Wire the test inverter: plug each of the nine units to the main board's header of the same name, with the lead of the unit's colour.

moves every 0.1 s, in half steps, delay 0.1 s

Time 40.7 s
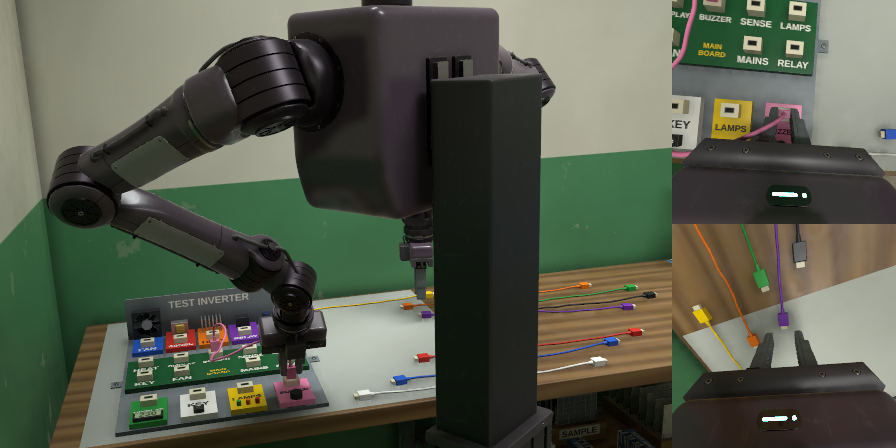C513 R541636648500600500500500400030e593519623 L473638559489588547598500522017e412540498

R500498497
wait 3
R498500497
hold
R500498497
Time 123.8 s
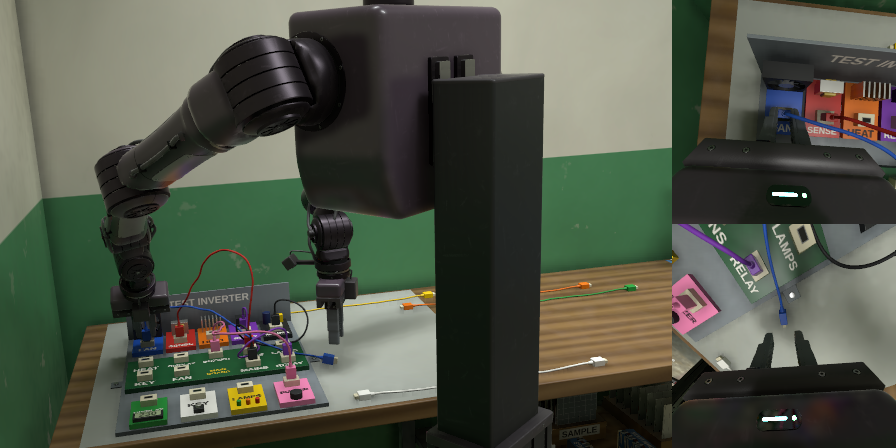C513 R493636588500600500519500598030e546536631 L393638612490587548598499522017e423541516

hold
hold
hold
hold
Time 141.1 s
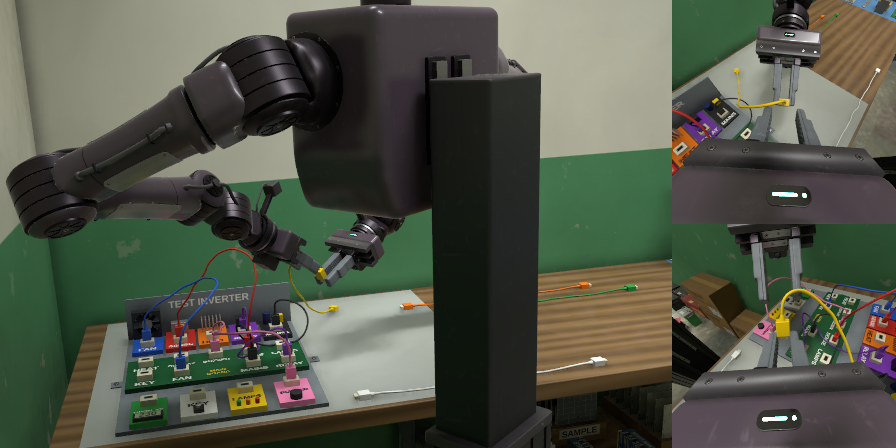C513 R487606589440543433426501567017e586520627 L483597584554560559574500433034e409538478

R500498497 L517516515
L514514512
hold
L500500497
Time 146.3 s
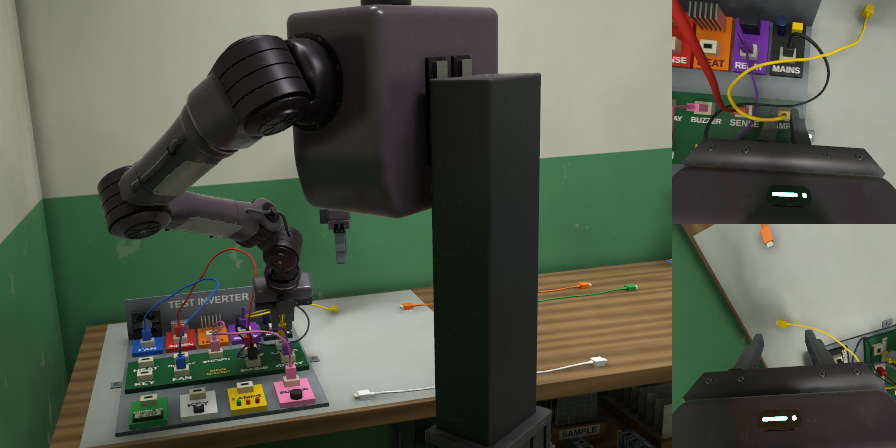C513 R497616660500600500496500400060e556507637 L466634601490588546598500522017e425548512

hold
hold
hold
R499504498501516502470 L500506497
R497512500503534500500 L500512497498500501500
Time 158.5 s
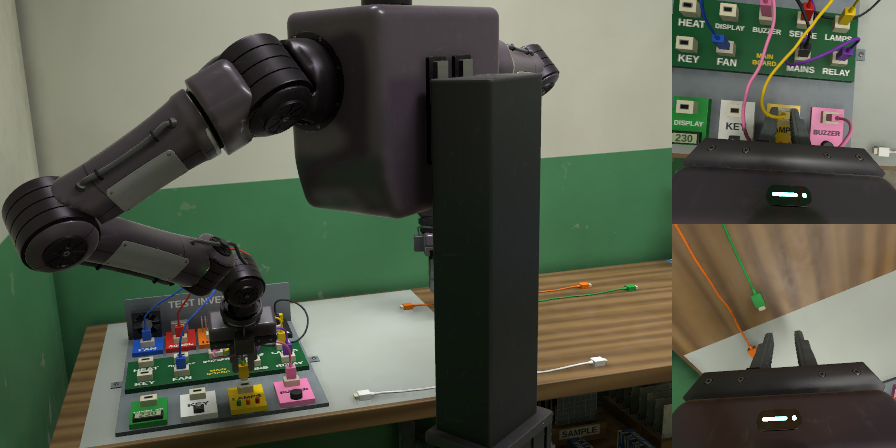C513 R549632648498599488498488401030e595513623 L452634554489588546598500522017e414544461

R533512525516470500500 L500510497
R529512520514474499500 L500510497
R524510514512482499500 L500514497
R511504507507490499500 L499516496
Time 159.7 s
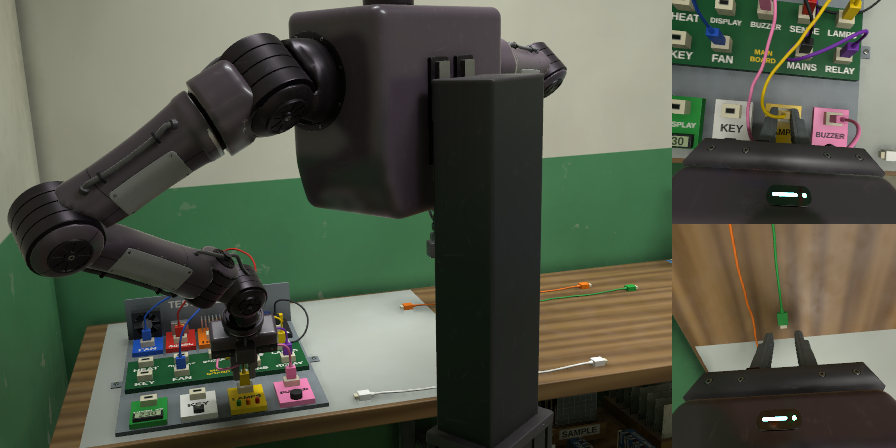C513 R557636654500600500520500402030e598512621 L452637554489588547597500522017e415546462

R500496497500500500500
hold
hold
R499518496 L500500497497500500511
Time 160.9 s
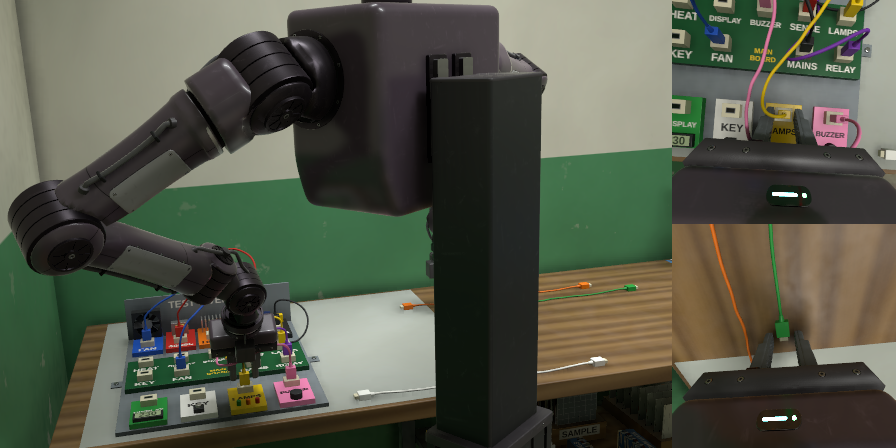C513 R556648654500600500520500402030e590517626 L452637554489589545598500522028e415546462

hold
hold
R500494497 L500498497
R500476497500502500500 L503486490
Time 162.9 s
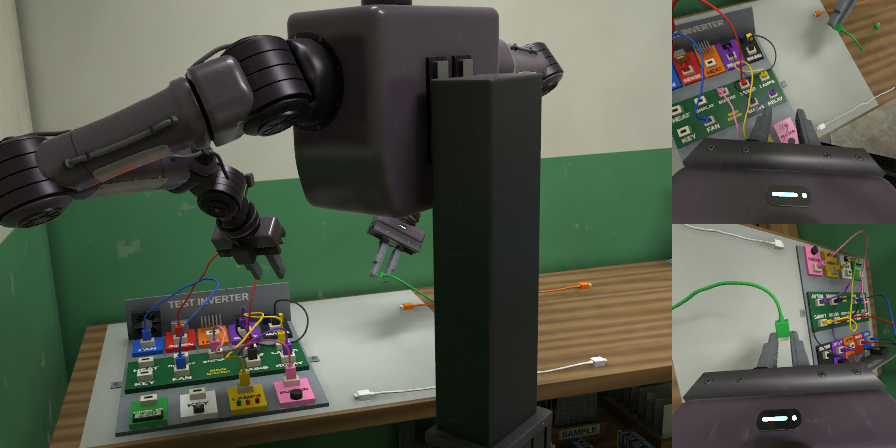C513 R514614613459575449414450496017e597512622 L467593564527579555594491467034e408531461

R436482436448544482500e472512517 L536498546521532494500
R438482437448540482500e468514520 L535504544522530493500
R436478438447538481500 L533504542522528495500
R441480442450536481500 L531506536520524497500
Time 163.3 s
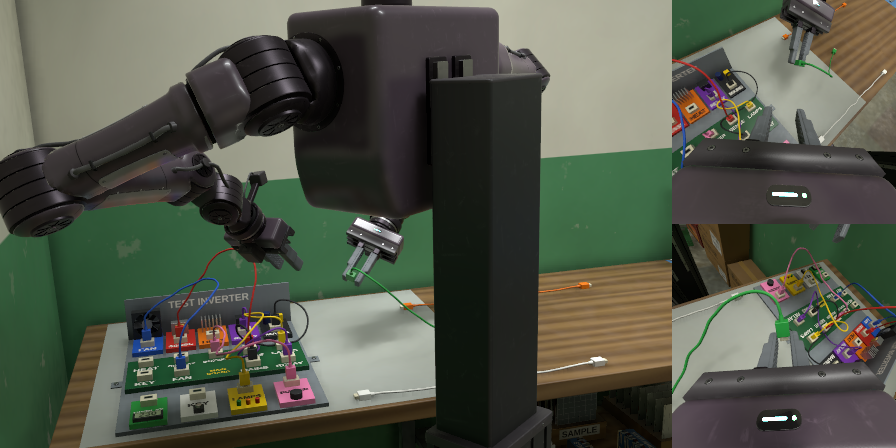C513 R500610600449558437414469541017e591515625 L475593574544568558583494444034e408535467

R448482447454532483500 L529510533518518496500
R458486457463526486500 L527514527512512499500
R469490471474518490500 L523514523507506499500
R485494484486510496500 L520516520e505510529
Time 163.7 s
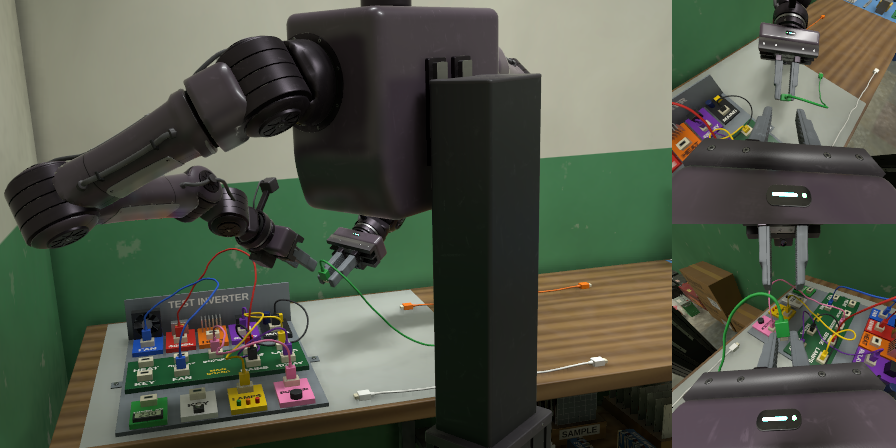C513 R489606590441544433424496565017e587519627 L481595582553561559575500433034e410541474

L519520518500500500500e506510531
L517518515
L514514514
L508508507
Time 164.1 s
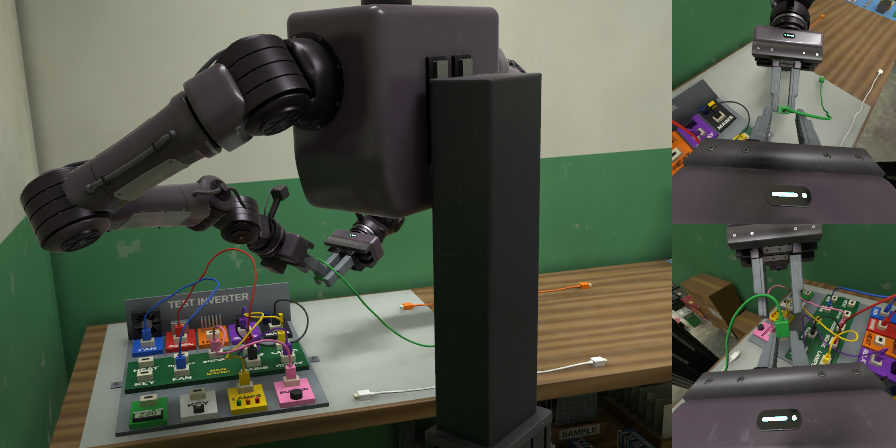C513 R488606589439542433426500567017e586520628 L485599587553561559574500433034e412544480

hold
hold
hold
hold
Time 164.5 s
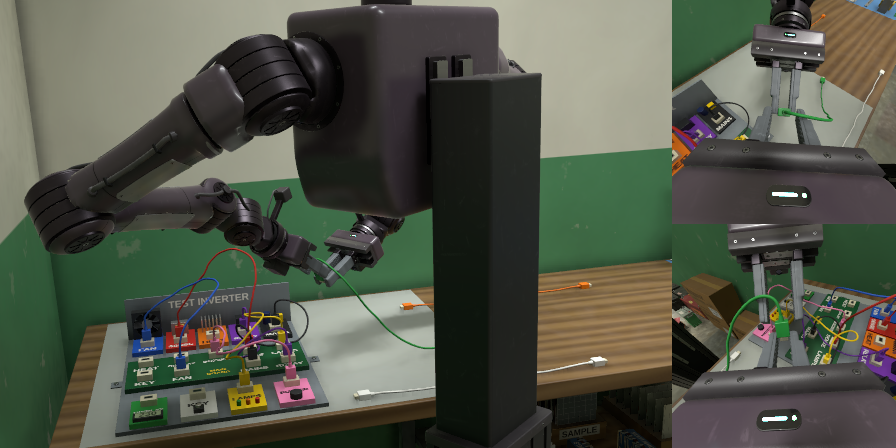C513 R488606589439542433426500567017e586520628 L486600587553560559574500433034e412545481

hold
L504504502506500501500
L507506505510500500466
L506504501
hold
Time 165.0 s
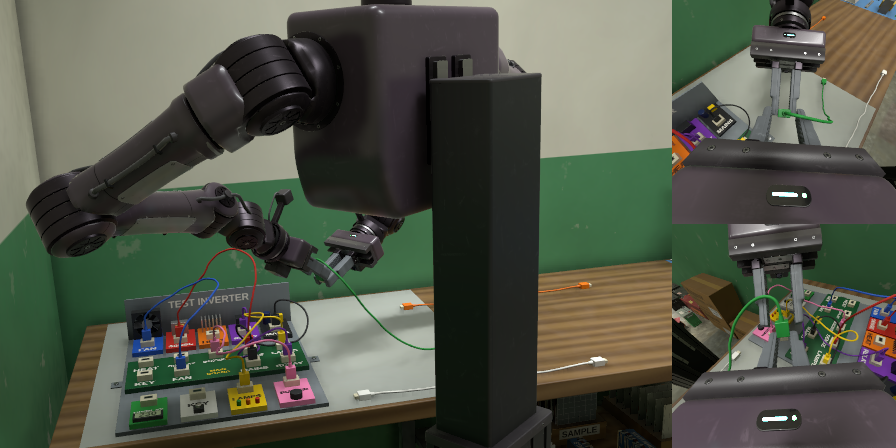C513 R488606589439542433426500567017e586520628 L487601588553558561574502433034e413546481

hold
hold
hold
R500498497500500500513
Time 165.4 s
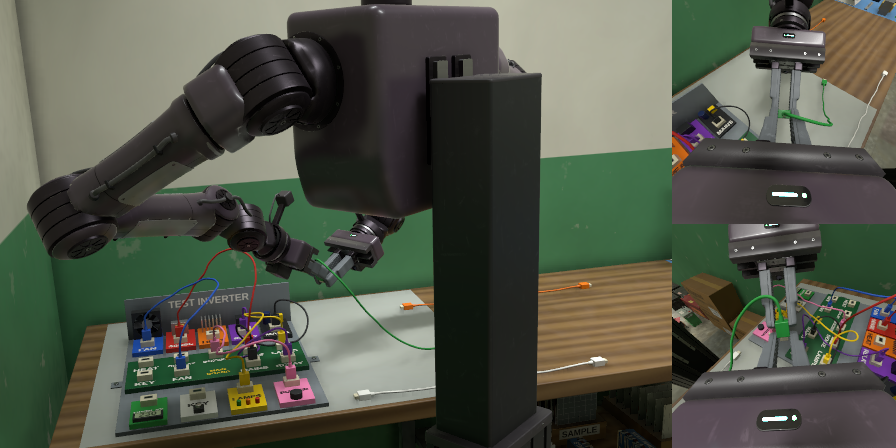C513 R488606589439542433426500567017e586520628 L487601588553558562574503433017e413546481

hold
hold
hold
hold
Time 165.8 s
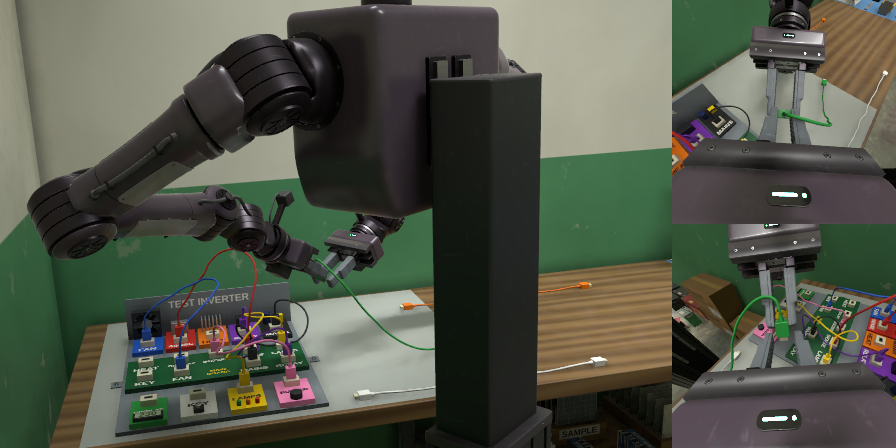C513 R488606589439542433426500567030e586520628 L487601588553558562574503433017e413546481

hold
R503498500 L496498495
R513492510 L484488487498498501500
R524486524503502495500 L464478480496494501500
R530492532510506480500 L435482485486484501500
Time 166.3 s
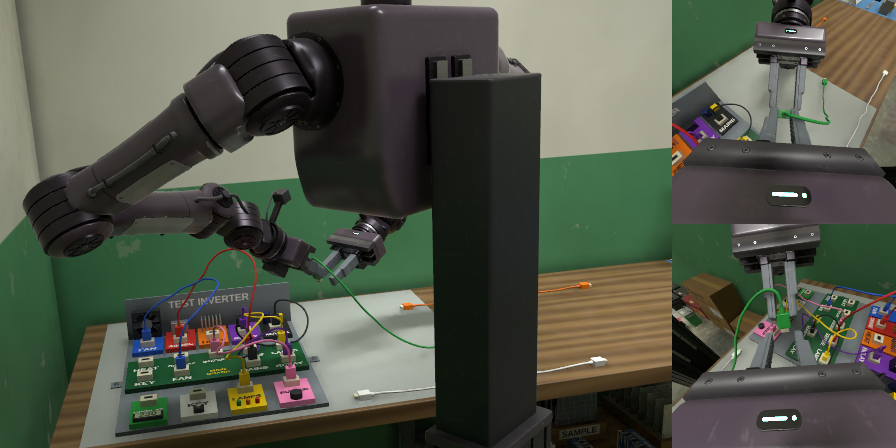C513 R490605591439543433426500567030e587519627 L484600587552559562575502434017e413545479

R530506532516512462530 L411488497474474503500
R529518530523516451500 L397490505471466505500
R528522532526518446500 L391494507471462505500e483464511
R528524532529522446500 L390502506474460505500
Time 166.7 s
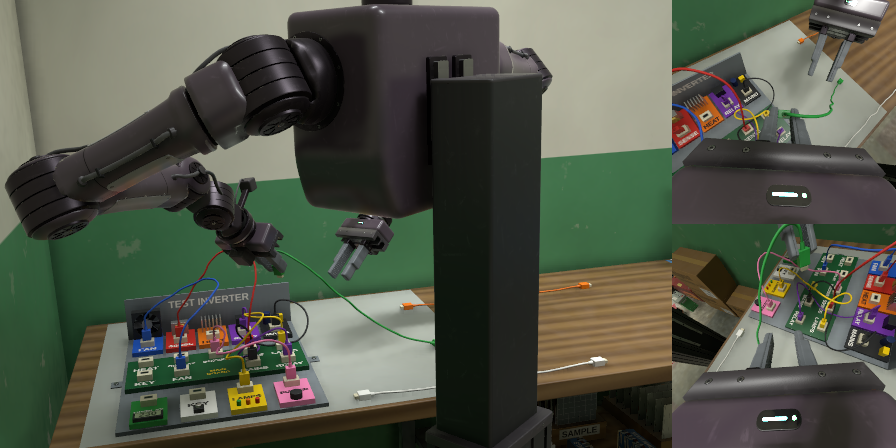C513 R496607599450568446435511575030e592515625 L464597587537571559588494452017e409539477

R528522532532524447500 L391508504475458507500
R531520529533526448500 L394522505478456507500
R529518530534526453500 L398534504482456509500
R528518529533526458500 L398540504485456510500
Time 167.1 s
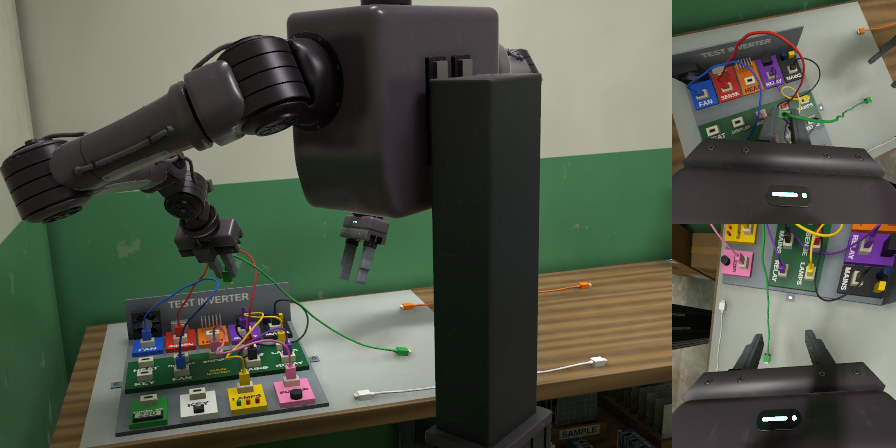C513 R503612606475593473456514589060e588514627 L440601589515583554599492485017e407534479

R525514526533524464500 L400542502489456509500e503502523
R520508520526518472500 L419548500491464507500
R513506513520512480500 L439554500493472508500
R507502505510508490500 L464558500497482505500
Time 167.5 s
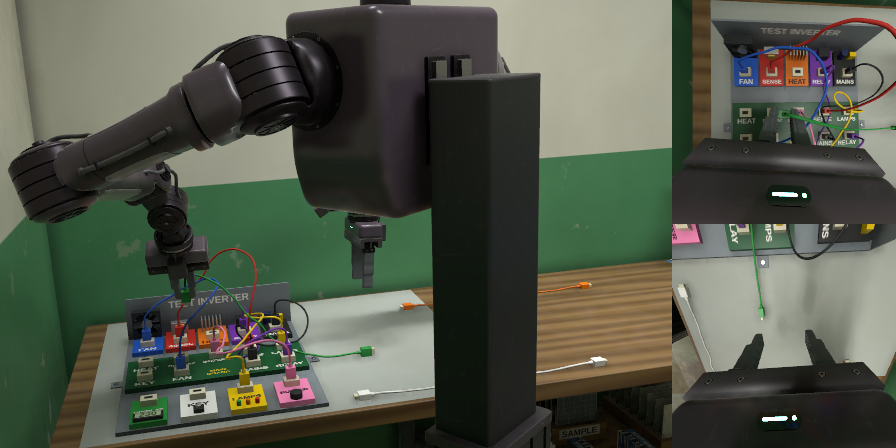C513 R508615612497600497474502596060e577517632 L420612590494588547599498515017e408535484

R504500499503502498500 L483560498500490503500
L496562495
R502500496500500500500 L500560497
L502554499500500500500e510516515
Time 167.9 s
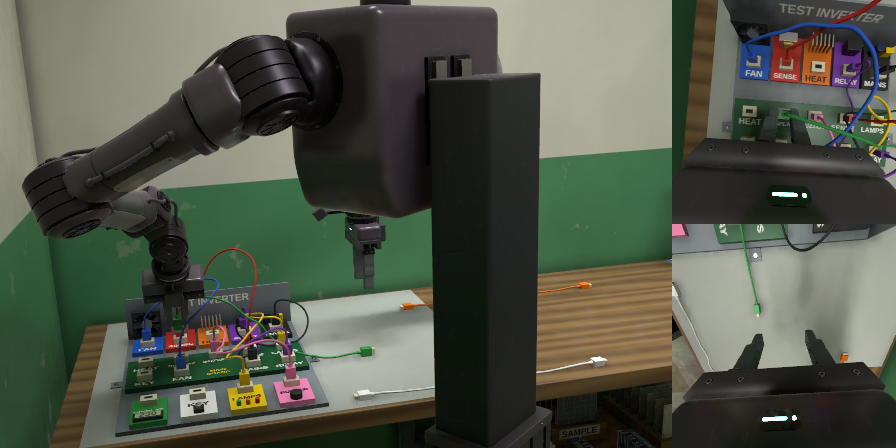C513 R509615613500600500476500597060e574518633 L416626590490588546598500522017e411541486

L500544497
L499522498
hold
hold
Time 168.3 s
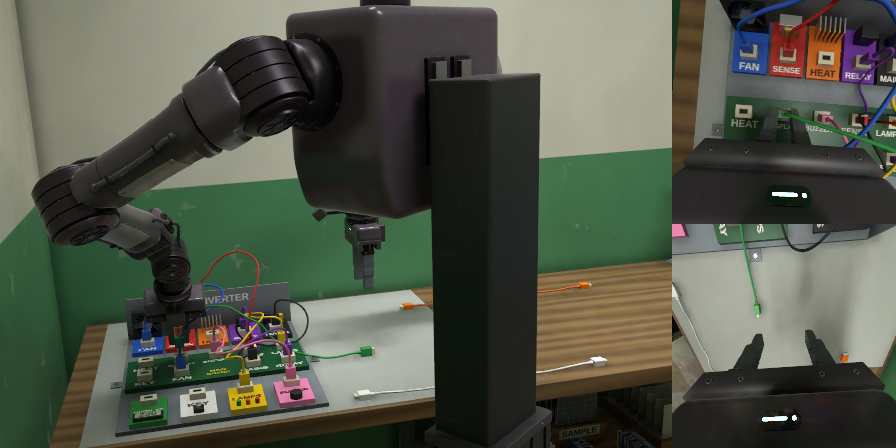C513 R508616613500600500476500597060e574518633 L416634590490588546598500522017e412544488

hold
hold
hold
hold
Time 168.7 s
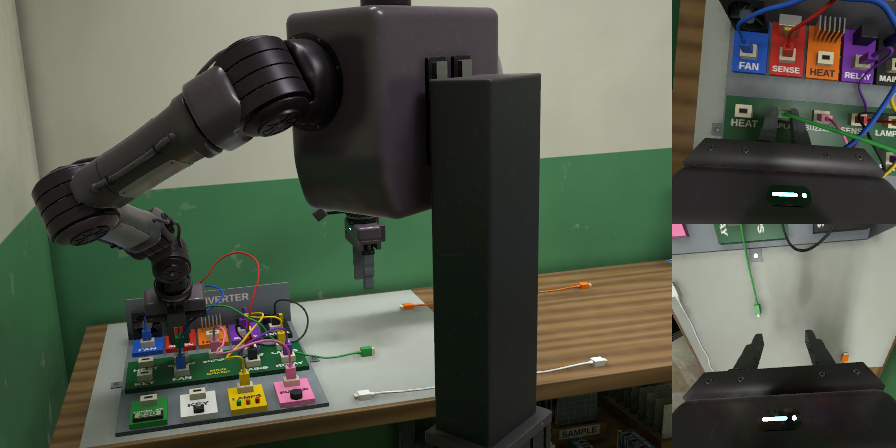C513 R508615613500600500476500597060e574518633 L416633590490588546598500522017e412544488

hold
R504512486500500500470e487498503 L502506499502500499500
R507530474e484508502 L500512500503500498500
R509544463 L500512497
R511554456 L500510497
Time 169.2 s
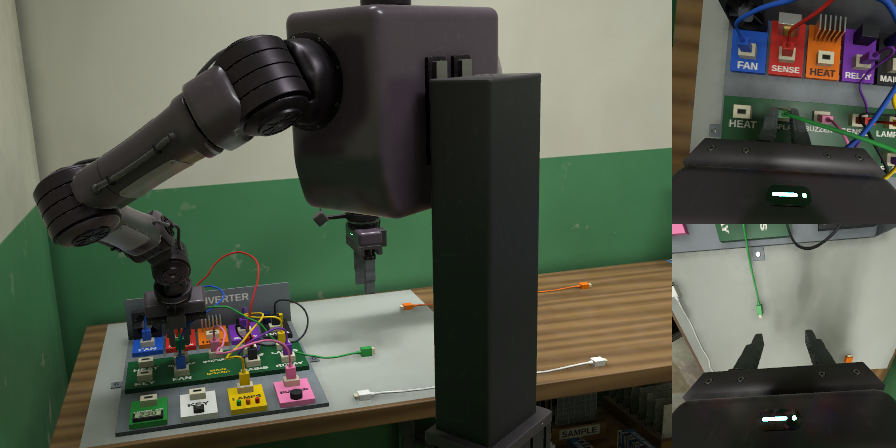C513 R509619611500600500476500597060e573519633 L416635591490588547598499522017e413544488

R511556456 L502510499
R509554457500498500500 L500514497
R508542465 L500520497
R504530476 L500524497
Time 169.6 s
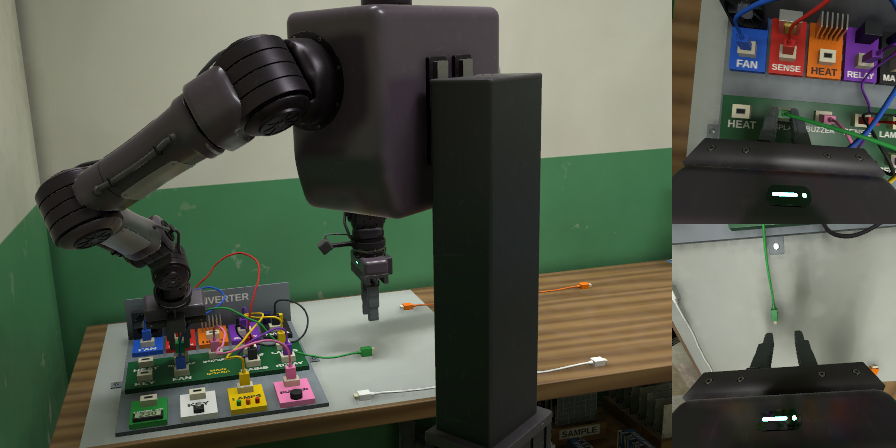C513 R511631601500600500475500597030e568525633 L416636590490588547598499522017e413545488

R501516489 L500528497
L499532498
L500526497
L500524497
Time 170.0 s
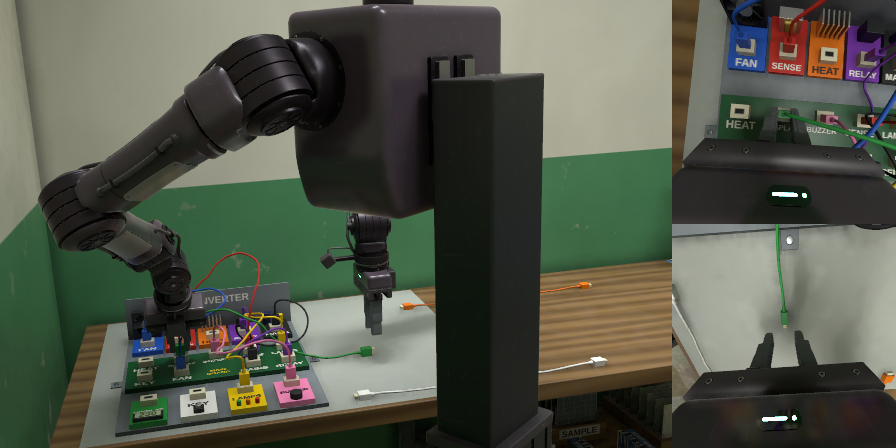C513 R512635597500600500475500597030e567528632 L416638590490587548598499522017e414546488

L500514497
L500506497
L500504497
hold
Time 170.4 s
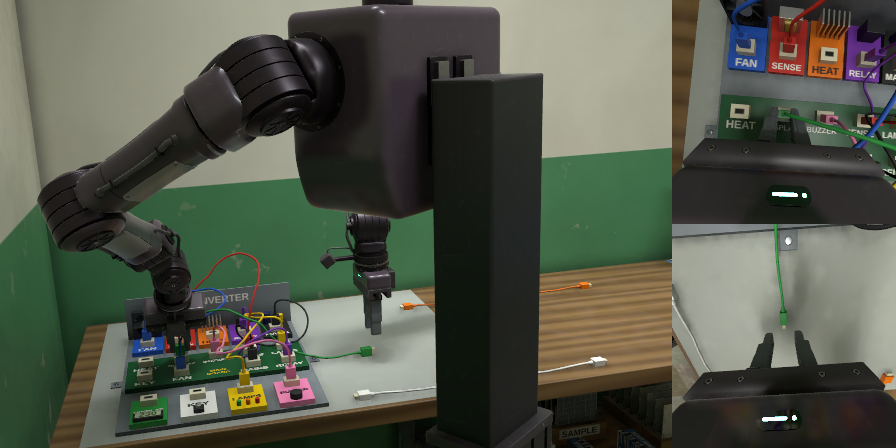C513 R512636598500600500475500597030e567528632 L416638590490588547598499522017e414546488

hold
hold
R500518497500502500500 L502502499500500500511
R500540497500504500500 L500500500
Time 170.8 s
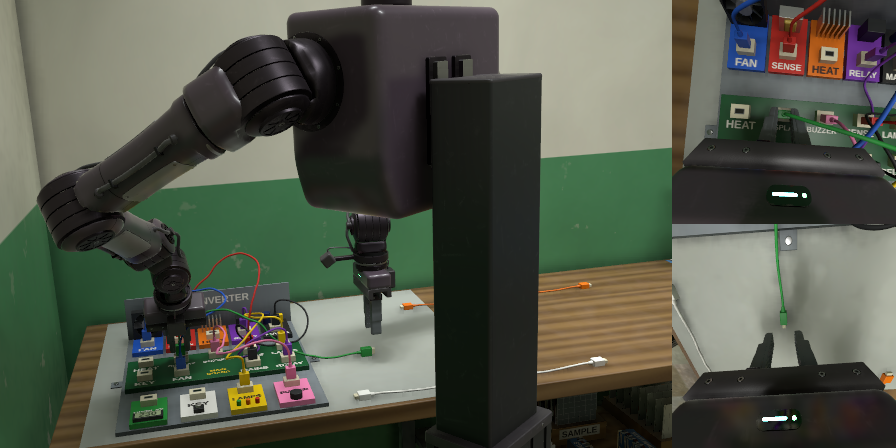C513 R512635598500600500475500597030e567528632 L416638590491588547598499522017e414546488

R500550497500504500500
R500550497500504500500e478520497
R500534497501504502500
R502514499501502502470
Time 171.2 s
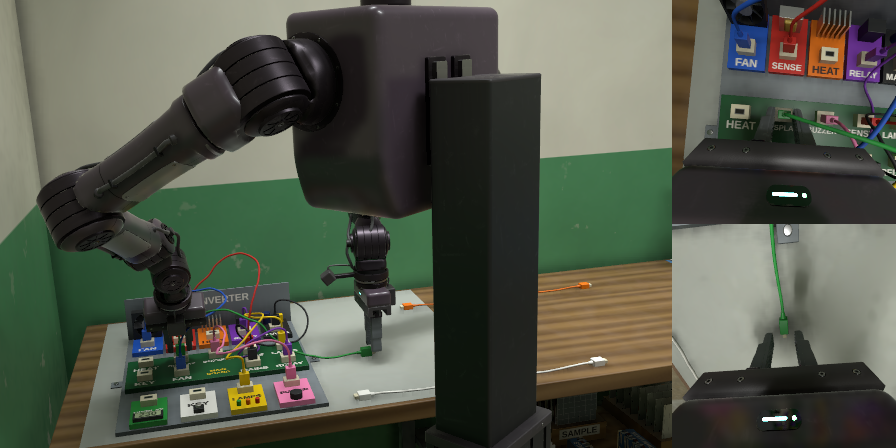C513 R512646598500600499478501598030e564533631 L416638590491588547598499522028e414546488

R502504496 L502496496
hold
hold
hold
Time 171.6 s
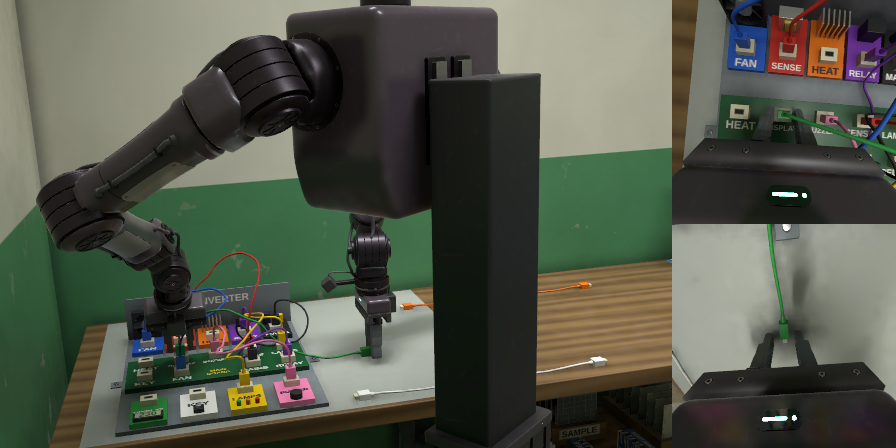C513 R512648598500600500479500598030e563533631 L416638590491588547598499522028e414546488

hold
hold
hold
R500496500 L502496496
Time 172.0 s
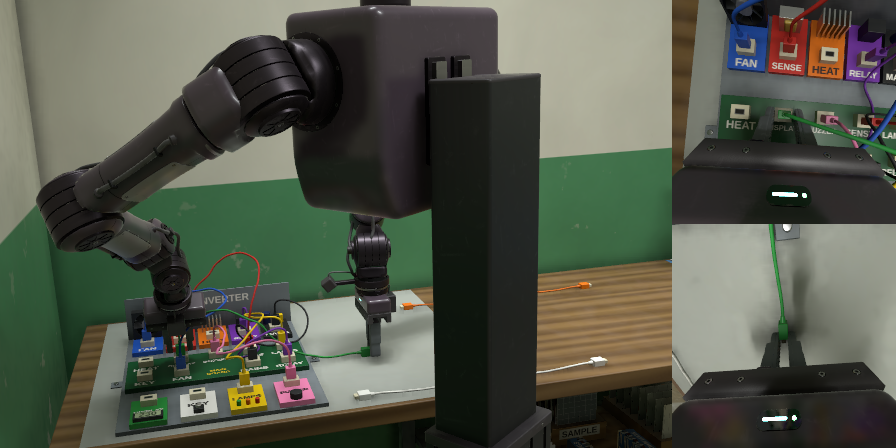C513 R512648597500600500479500598011e563533631 L416638590491588547598499522028e414546488

R500478500 L503480488
R498456497498500504500 L503458478500500500506
R487436493492498522500 L506436469e482470471
R477424490485494540500 L508422465e480464468
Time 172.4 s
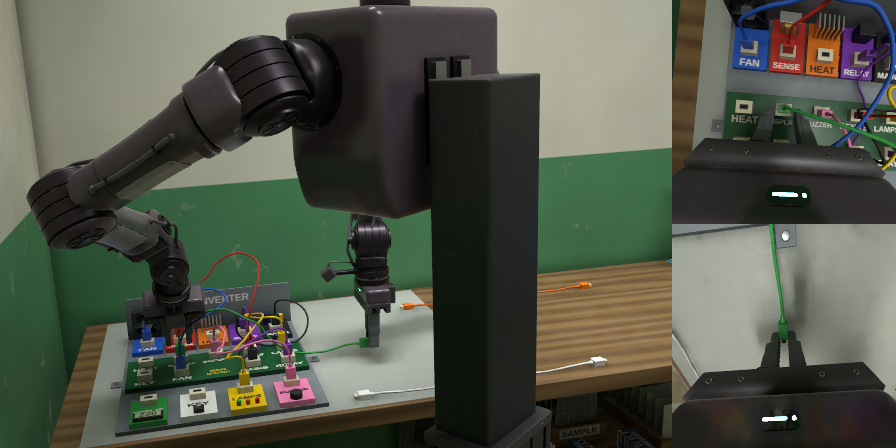C513 R511641597496600498478501598011e566531632 L416631587491588547598499522028e412544485

R469416489482492555500 L514412466e481464466
R463416489480492562500 L518408468500498497500
R450420488480492565500 L533412471502498493500
R439428490481492566500 L549420474503498488500
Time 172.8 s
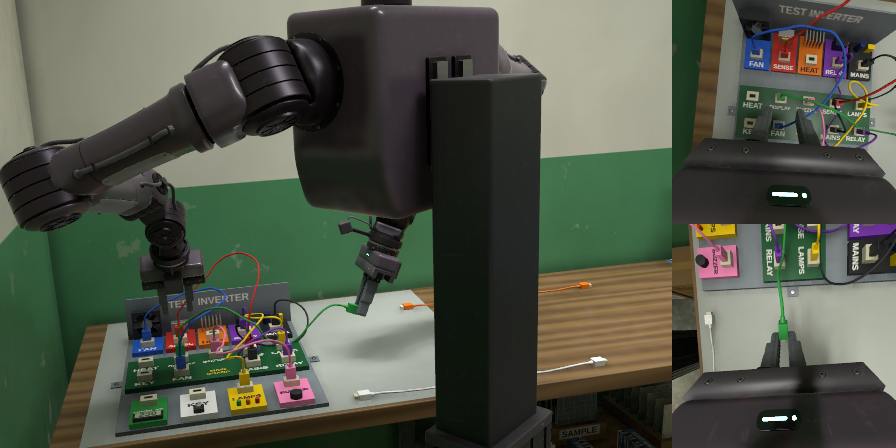C513 R503623595457589484472504596011e590518626 L420612580491588547597497523034e408536476

R433438489483492562500 L562428479505496483500
R434450488486494557500 L575436482506494482500
R449462490489496544500 L582438484507494479500e497488492
R465472492492498532500 L583440483507496479500e498488497
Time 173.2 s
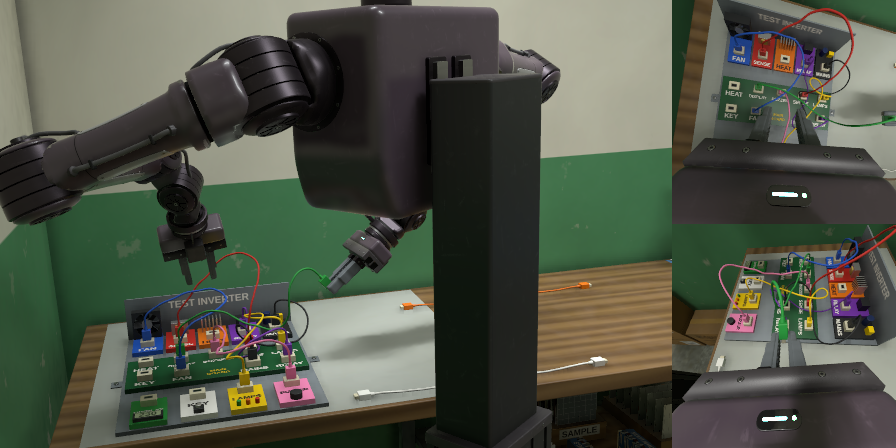C513 R489611593425559471465501594011e596516622 L435596576500586551595484526034e407532471

R482486494495498517500 L588444482507496479500e498492501
L592454484505494478500
L597474490505494478500
L602496496505496481500
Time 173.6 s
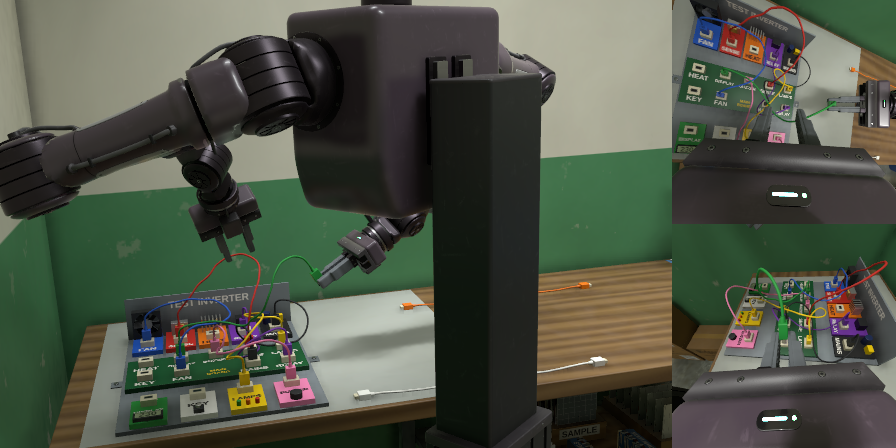C513 R486608593419550469464500593011e594518623 L454585573512583555590468529034e406531471

L604506499505496481500
L601512502505496481500
L586528516504496482500
R500498497 L569540532503498488500
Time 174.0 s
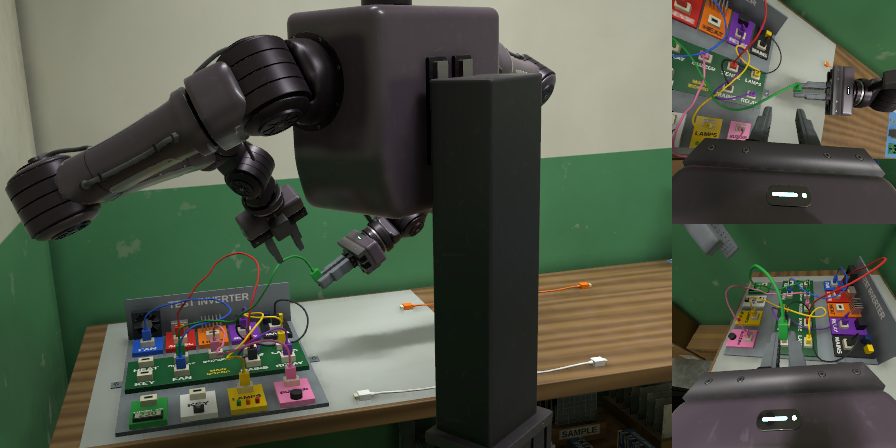C513 R486608593419550469464500593011e594518623 L477587573522578558583454530034e409539477

L543546542502500493500e523536538
L520546548e517524535
L505536545
L498526540
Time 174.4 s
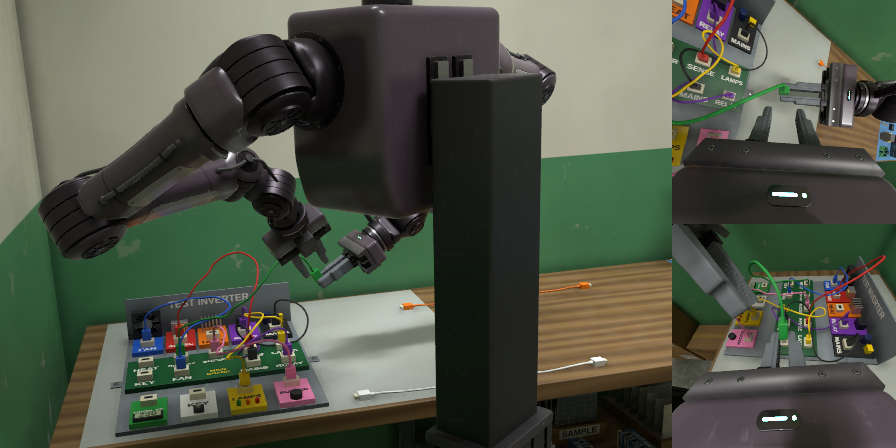C513 R486608593419550469464500593011e594518623 L485598584525577559581450531034e415548486

L494518535
L495512529
L497506515
hold
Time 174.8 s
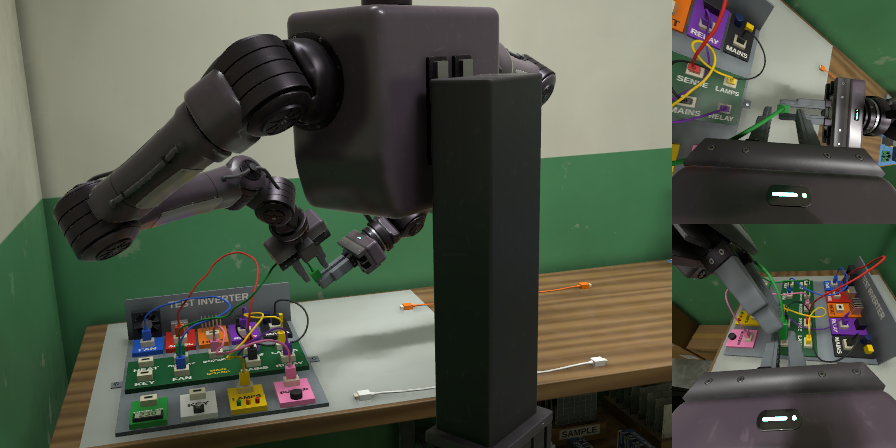C513 R486608593419550469464500593011e594518623 L485601592525577559581450530034e417550491

L500498497
hold
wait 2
L502506503498500497500
L502510506496502495466
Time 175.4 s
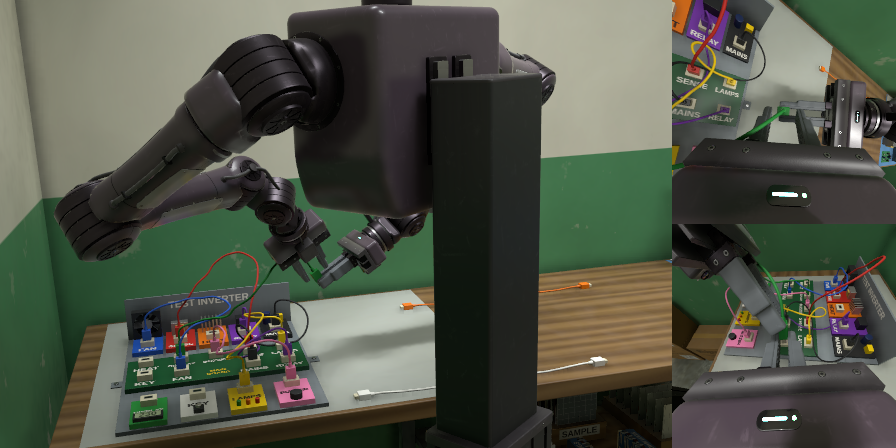C513 R486608593419550469464500593011e594518623 L485601592525577559581450530034e417550492

L502506503499502496500
hold
hold
hold
